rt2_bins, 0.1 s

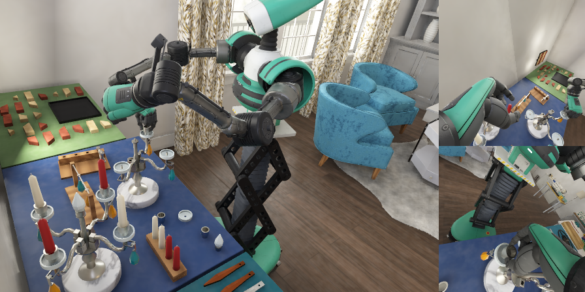R 468 -53 263, 1 3 -100, -90 43 0, 12, tips 12 27 124, 17 64 125, 6 44 70, -10 40 62, -21 39 56. L 551 372 552, -13 -68 -72, -98 18 0, 14, tips 15 -26 124, 16 -68 126, 6 -43 74, -10 -40 66, -21 -39 59. Base. Camera 561 1089 891, -29 -80 -52, -95 29 9

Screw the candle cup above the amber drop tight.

0 128 128 128 128 129 90 255 129 128 128 128 128 128 128 128 127 128 128 127 128 128 128 128 128 128 128 128 128 215 128 128 128 128 128 128 128 128 128 128 128 128 128 128 128 128 128 128
